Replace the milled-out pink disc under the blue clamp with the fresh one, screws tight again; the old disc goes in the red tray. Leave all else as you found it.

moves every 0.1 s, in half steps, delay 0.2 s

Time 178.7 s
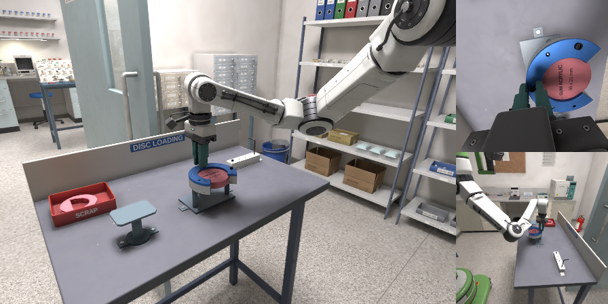C522 R484589435500600500567500425015e567550438

R502498501500390500500
R500500500500390500500
R500500500500390500500
R501500498500390500500e502478515
R500498500500390500500e502498501
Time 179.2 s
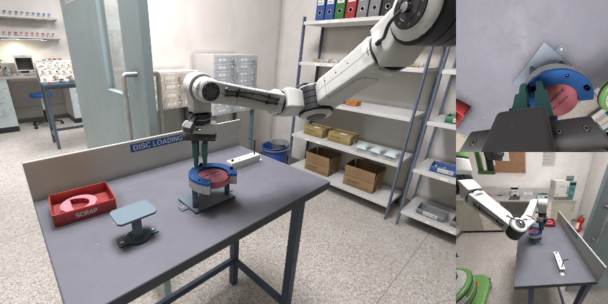C522 R484589435500600500599500516015e568538447

R501498498498390499500e500500500
R500498500500390500500e501504498
R500500500500390500500e502494504
R500500500500390500500e502498501
R502498501500390500500e501496503
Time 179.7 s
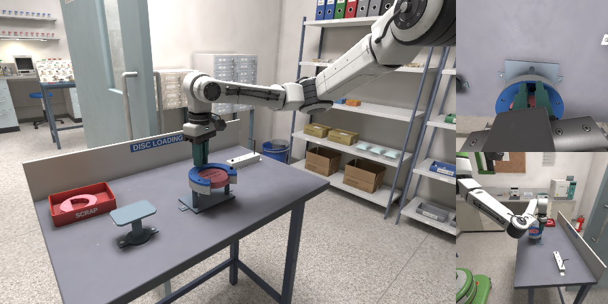C522 R484589435500600500540500592015e569537448

R501500498500390500500e500502500
R500498500500390500500e499504497
R500500500500390500500e500500500
R500500500500390500500e499502497
R500500500500390500500e500500500
